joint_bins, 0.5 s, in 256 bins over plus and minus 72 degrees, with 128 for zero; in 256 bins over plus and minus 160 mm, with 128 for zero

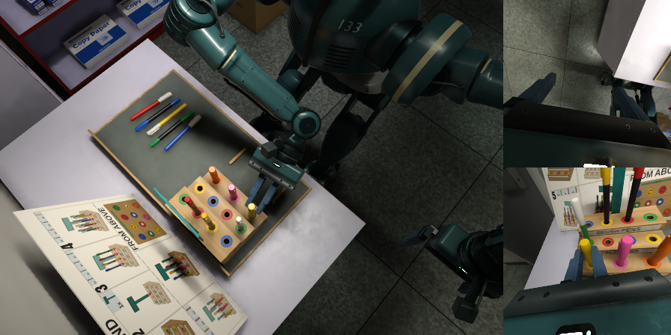R joints 107 -10 -113 100 -139 80 -64, 476 141 109, 87 16 -47, 18 -98 0, 17. L joints 15 110 -6 106 111 -94 13, 337 473 188, 0 0 -100, 0 -100 0, 110. Torso joints 307. Base. Camera 598 268 824, -24 -25 -94, -70 72 -2

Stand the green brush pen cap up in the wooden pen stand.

128 128 128 128 128 128 128 74 128 128 128 128 128 128 128 255 128 128 128 128
